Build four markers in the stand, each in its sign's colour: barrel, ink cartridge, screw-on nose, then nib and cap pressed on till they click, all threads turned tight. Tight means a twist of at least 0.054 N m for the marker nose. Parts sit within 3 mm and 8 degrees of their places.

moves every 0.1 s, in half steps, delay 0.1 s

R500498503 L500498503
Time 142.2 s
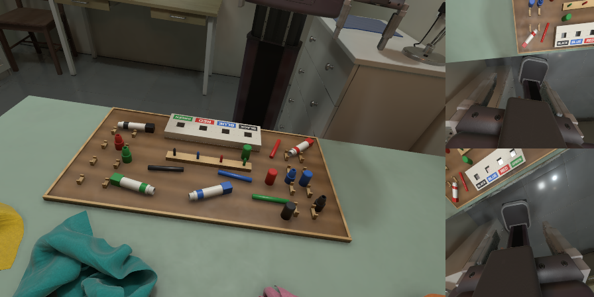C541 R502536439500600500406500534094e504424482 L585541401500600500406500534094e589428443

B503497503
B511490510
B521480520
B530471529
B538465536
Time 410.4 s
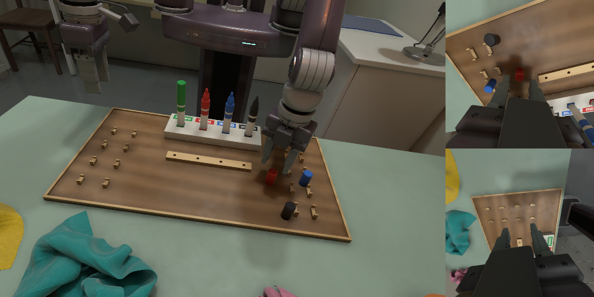C541 R439571369499600499497501600045e452469422 L543600350500600500414500551043e548489396

L498538501
L501538502
L501530502
L501520502
L500510503
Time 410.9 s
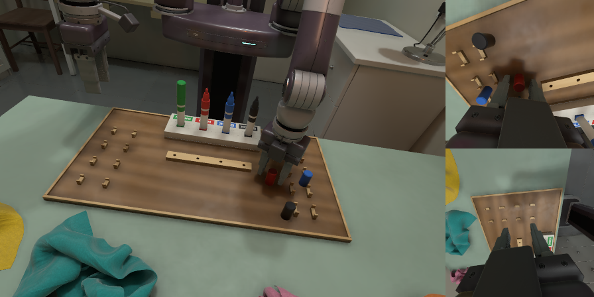C541 R439571369499600499497501600045e452469422 L542609350500600501414500551043e548496393

hold
hold
L501498502498500501460
L501498502498500501460
L501498502500500500466
hold
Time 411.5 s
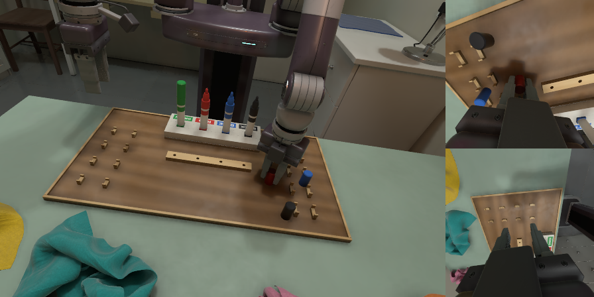C541 R439571369499600499497501600045e452469422 L542610350499600500414500551022e548497393

hold
hold
L498472504500498500500
L493444508500492500500
L476420524500474500500
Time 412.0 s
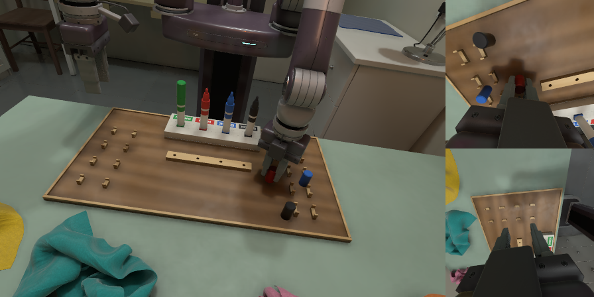C541 R439571369499600499497501600045e452469422 L542606350500600500413500550022e548495394

L458408543501452502500
L444404554503436500500
L437410562503430500500
L431420567504432502500
L424430575508438504500
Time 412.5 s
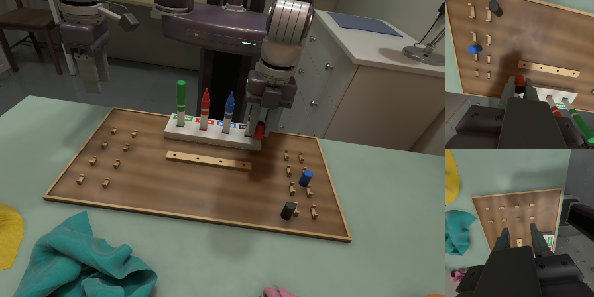C541 R439571369499600499497500600045e452469422 L528583363500600499400500500022e542476408

L416442581518458506500
L414456585525476509500
L421470580526486507500
L432478569523490507500
L451488551518492504500
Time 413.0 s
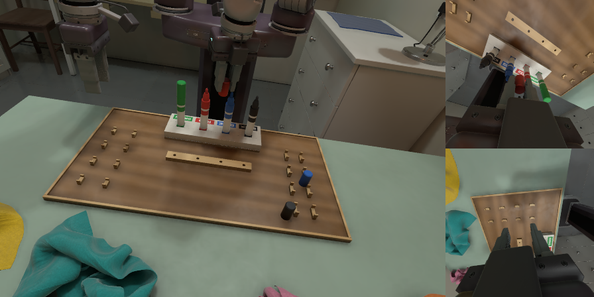C541 R439571369499600499497501600045e452469422 L507570384494599515404499470022e535466420

L470492533512496503500
L487496516
hold
hold
hold
hold
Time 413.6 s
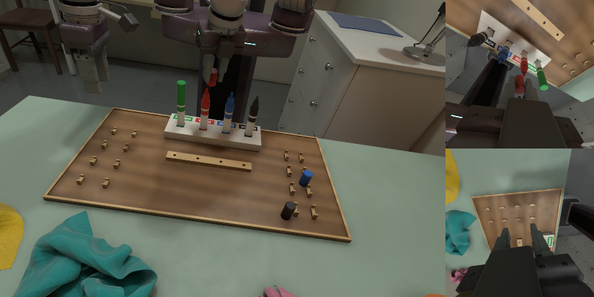C541 R439571369499600499497501600045e452469422 L501569389492597522405500468022e532467421

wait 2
L492502499499500498500
L482510494
L488520494
L496526498
L503528500
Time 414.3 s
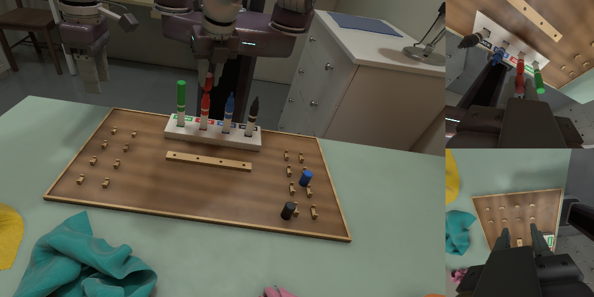C541 R439571369499600499497501600045e452469422 L498573388493597522405501468022e530469419

L503524500
L503516500
L501508502
L499502506
L497500510
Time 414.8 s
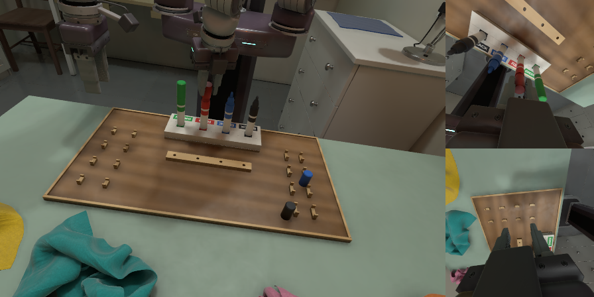C541 R439571369499600499497501600045e452469422 L498578388493597522405500468022e529472417

L499500508496500498500
L501502507489500496500
L502506506478500492500
L501506502469498489500
L501502502477500493500
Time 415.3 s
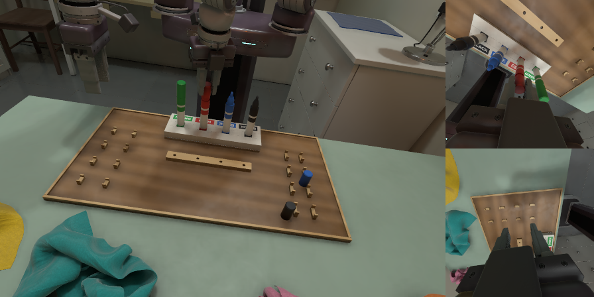C541 R439571369499600499497501600045e452469422 L498579389498599510405501467022e527470421

hold
L503498500500500500500
hold
hold
hold
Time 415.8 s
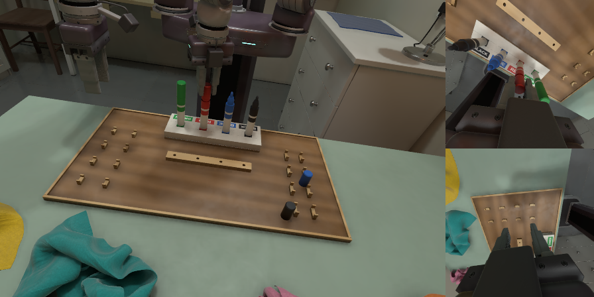C541 R439571369499600499497501600045e452469422 L498579389500600504405501468022e527469424

L501500502496500498500
L503506500493500498500
L503512500
L501516502
L502518503
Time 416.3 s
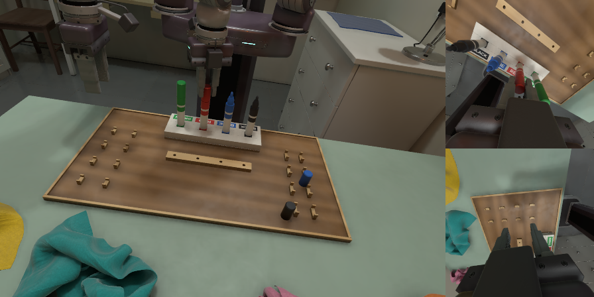C541 R439571370499600499497501600045e452469422 L498580389500600500405500467022e526469424

L502522503
L504522502
L505518503
L504508505
L502498503
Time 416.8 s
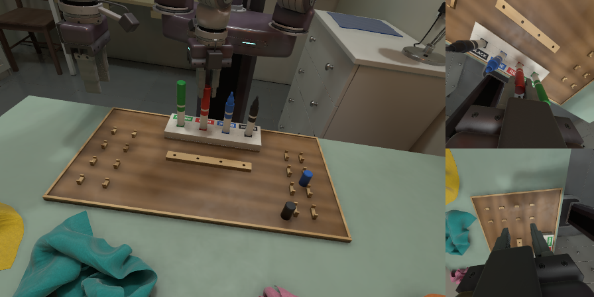C541 R439571370499600499497501600045e452469422 L498581389500600500405500467022e526470424

L502488503
L502482503
L502484503
hold
hold
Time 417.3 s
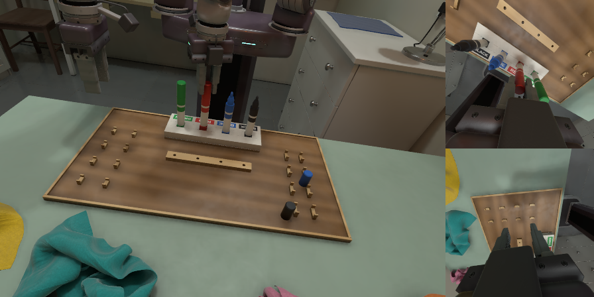C541 R439571370499600499497501600045e452469422 L498578389500600500405500467022e527468425

hold
hold
hold
L501508504
L501516504
L501512502
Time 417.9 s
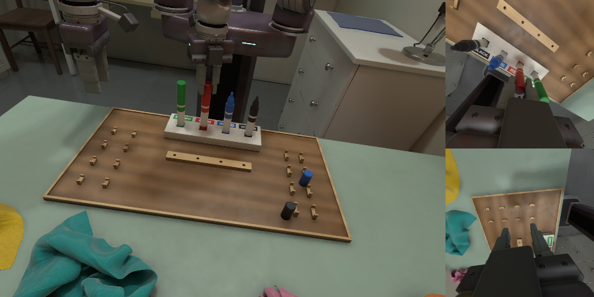C541 R439571369499600499497501600045e452469422 L498579389500600500405501467022e526468425

L501504502500500500514
hold
L502498503
hold
L501494502
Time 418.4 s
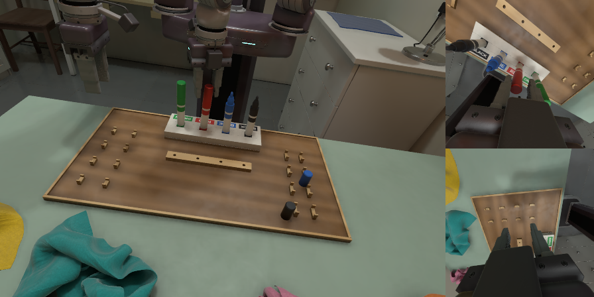C541 R439571369499600499497501600045e452469422 L498581389501600500405501467036e526469424

L501472502
L503446500
L515428493
L533424484500502500507
L559454469
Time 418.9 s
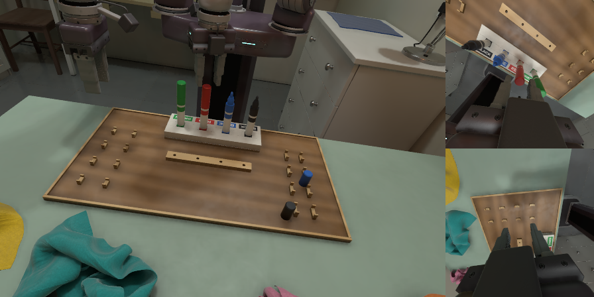C541 R439571369499600499497501600045e452469422 L499570388500600500405500468036e530464428

L582494456
L593528447502502499500
L598552446
L600562447499502498500
L600562447497504500500
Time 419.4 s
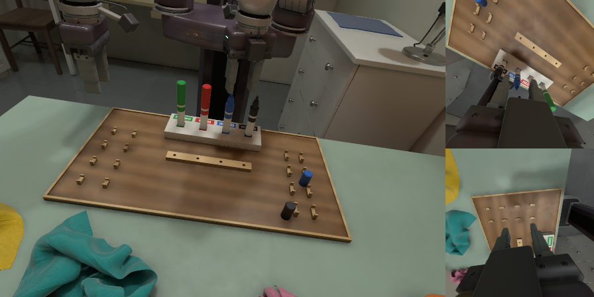C541 R439571369499600499497501600045e452469422 L520570376500600501405500469043e540464422

L600562447
L600564447499502498500
L600564447499502498500
L598562446
L590556452497502500500
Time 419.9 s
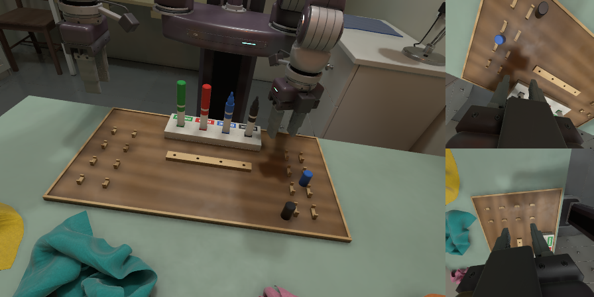C541 R439571369499600499497501600045e452469422 L547588361499600501404500472043e551476406

L576548461
L555534472498502497500
L533520484
L515508493
L504502499
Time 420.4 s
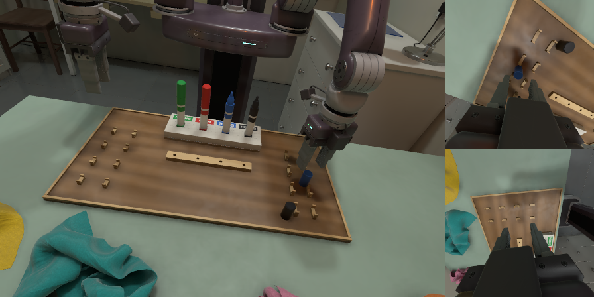C541 R439571369499600499497501600045e452469422 L564599352500600501404500473043e561488397

L501500502
hold
hold
L500520503
L500542503498502501500
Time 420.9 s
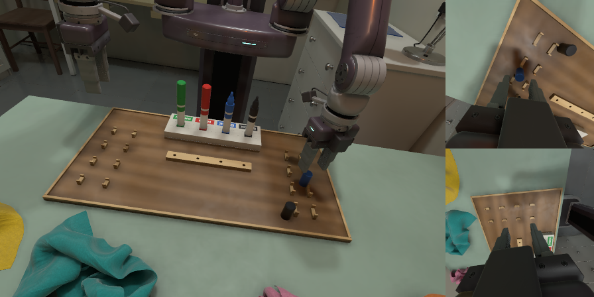C541 R439571369499600499497501600045e452469422 L565600351500600500404500473043e561488396

L501544502
L501532502
L500516503
L500504503
hold
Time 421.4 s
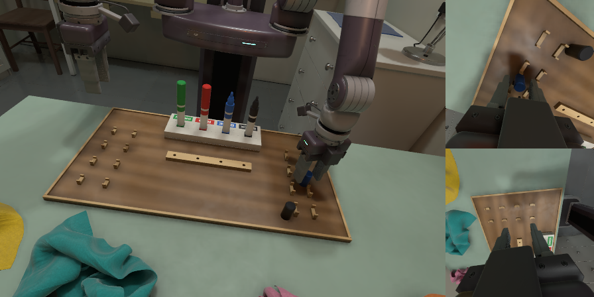C541 R439571369499600499497501600045e452469422 L565609351500600500403500474043e562495394

L501498502500500500460
L501498502500500500460
L500498500500500500469
hold
L500498503
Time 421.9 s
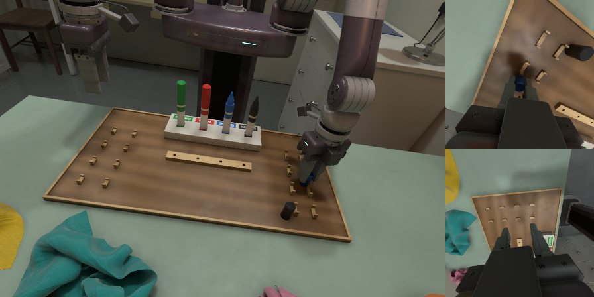C541 R439571369499600499497501600045e452469422 L565609351500600500403500474022e562495393

hold
hold
hold
L500476503
L500452503
L492428509500496500500
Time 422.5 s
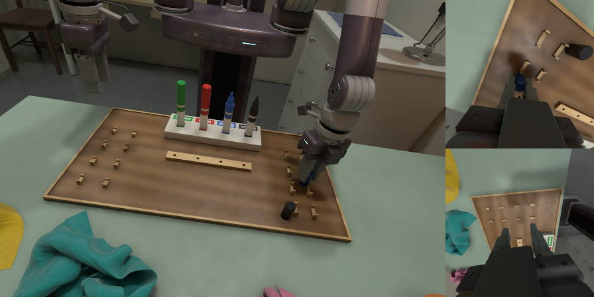C541 R439571369499600499497501600045e452469422 L565607351500600500403500474022e562493394

L480414516500492500500
L458414533502486499500
L436424548503480500500
L422440559501476502500
L417452565501476502500
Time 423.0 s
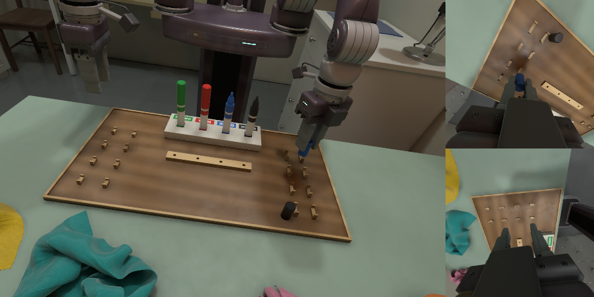C541 R439571369499600499497500600045e452469422 L556586358500600499407500464022e556476405

L414456568507486502500
L410460570512498506500
L410462570517514509500
L415462570524526511500
L425466564523528510500
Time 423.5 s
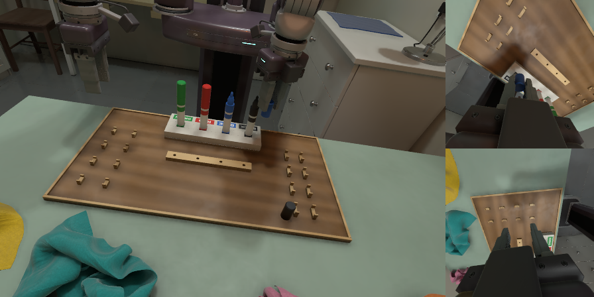C541 R439571369499600499497501600045e452469422 L533574375498600506409500458022e546466418

L437472552519524508500
L456480537515518506500
L476488524511512504500
L490494513
hold
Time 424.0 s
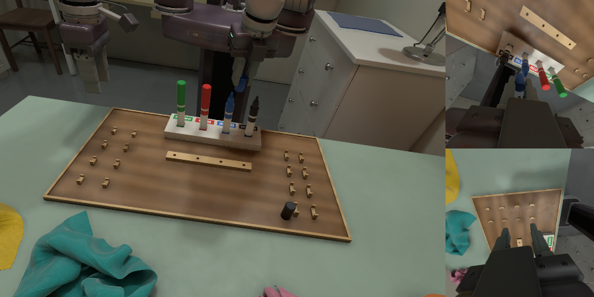C541 R439571369499600499497501600045e452469422 L518568387495597522403500476022e540464422

hold
hold
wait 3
L487504500
L478510497
L483520498
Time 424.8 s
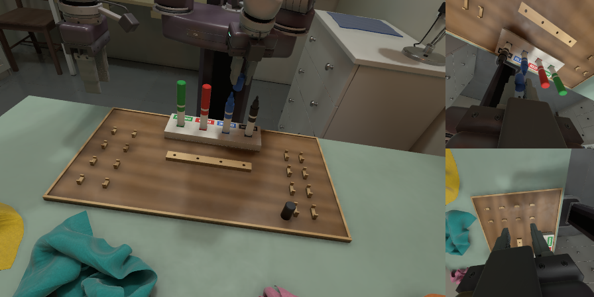C541 R439571369499600499497501600045e452469422 L516568387495597523403500477022e539464421

L496528501
L502528499
L502524499
L502514499
L501508502
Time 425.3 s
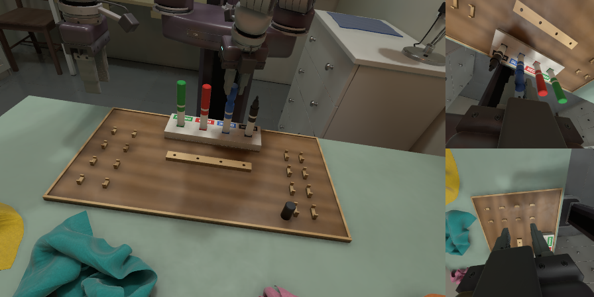C541 R439571369499600499497501600045e452469422 L514575386495597523403500477022e537468417

L501502507
L499500511
L500502510494500499500
L501502507488500497500
L499502506478500494500
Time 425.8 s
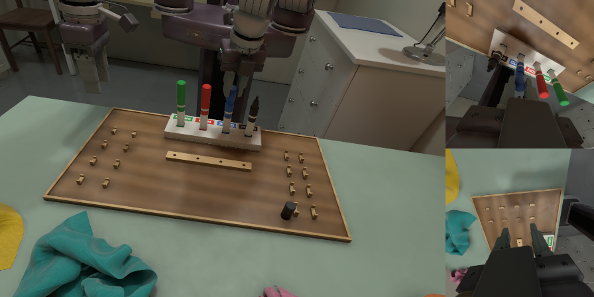C541 R439571369499600499497501600045e452469422 L514577388495598521403500477022e536468418

L501504504468500492500
L502502503478500494500
L501498502492500499500
hold
hold
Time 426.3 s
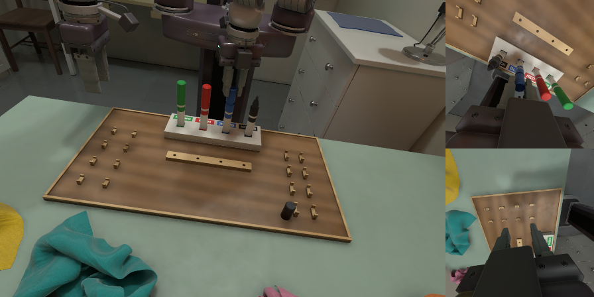C541 R439571370499600499497501600045e452469422 L514577388499600503403500477022e536465424

hold
hold
L501502502497500500500
L500506500493500498500
L501512502
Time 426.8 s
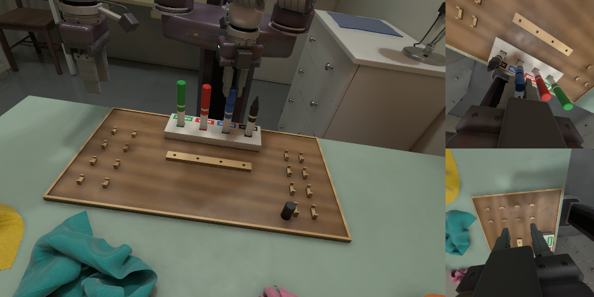C541 R439571369499600499497501600045e452469422 L514578388499600502403500477022e536465425

L501516502
L502520503
L502522503500500500500
L502522503
L502520503
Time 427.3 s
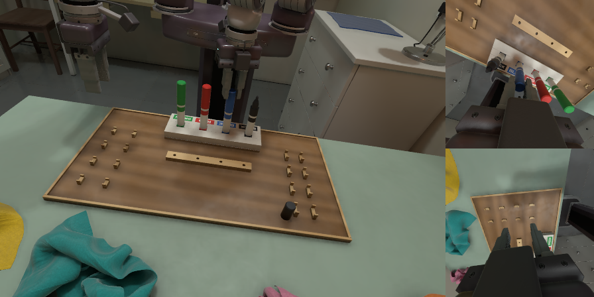C541 R439571370499600499497501600045e452469422 L514579388500600499403500477022e535466424

L502510503
L502500503
L502490503
L502484503
L501486502
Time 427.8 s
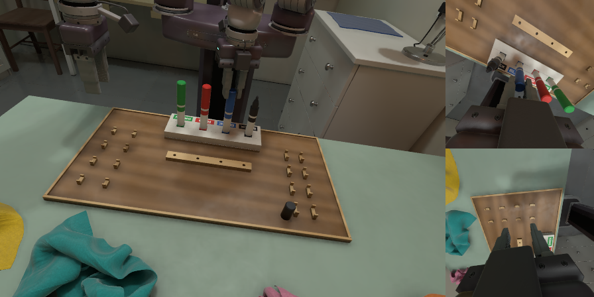C541 R439571369499600500497500600045e452469422 L514578388500600500403500477022e535465425

hold
hold
L501498502
hold
hold
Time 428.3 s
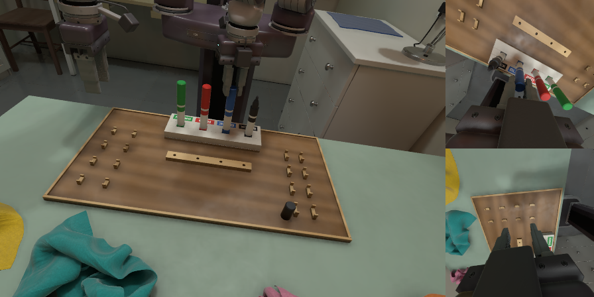C541 R439571369499600499497501600045e452469422 L514577388500600500403500477022e536464426

L500508503
L500514503
L501510502
L502502503500500500514
L502500503
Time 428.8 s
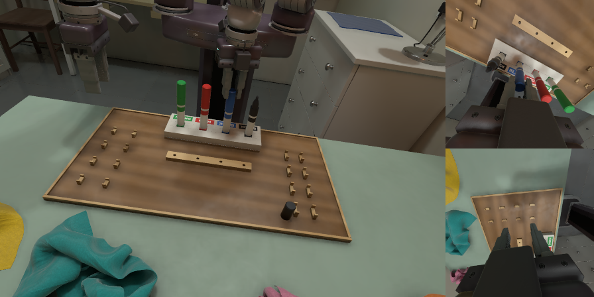C541 R439571369499600499497501600045e452469422 L514579388500600500403500477022e535465425

hold
hold
L501496502500498500507
L502478499500490500500
L507456492500480500500
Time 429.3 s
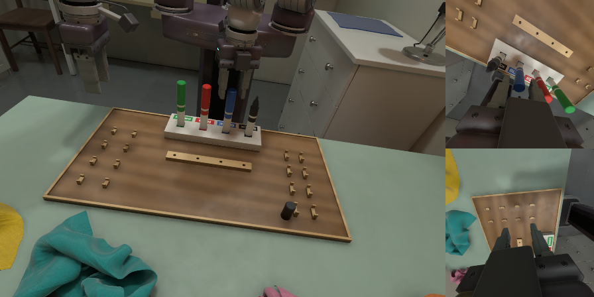C541 R439571369499600499497501600045e452469422 L514579388500600500403500476043e535465425

L517442474500468500500
L530440451500458500500
L543460425500450500500
L552486408500446500500
L557510401500446500500
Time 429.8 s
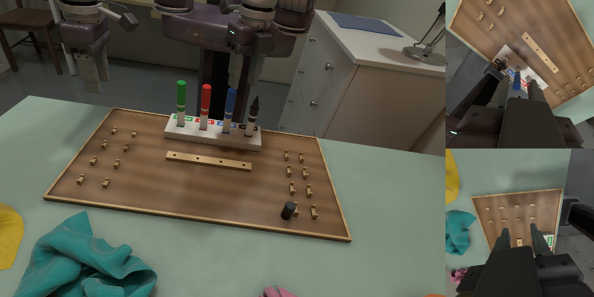C541 R439571370499600499497501600045e452469422 L520566377500600500416500446043e541462425

L557524401500446500500
L555538406499446498500
L551548409497446500500
L549558413497444500500
L549566416499444498500
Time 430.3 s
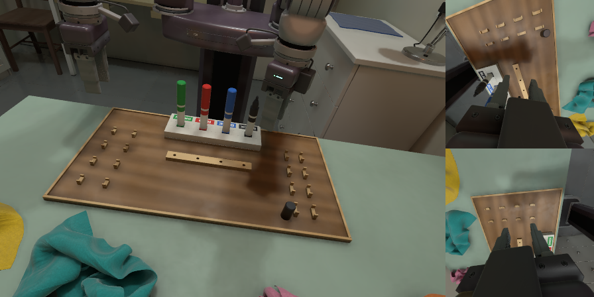C541 R439571369499600499497501600045e452469422 L535573351499600501454501411043e546475406

L547572420499446498500
L545572424497448500500
L536568439496454498500
L527562456496462498500
L516546475497472500500
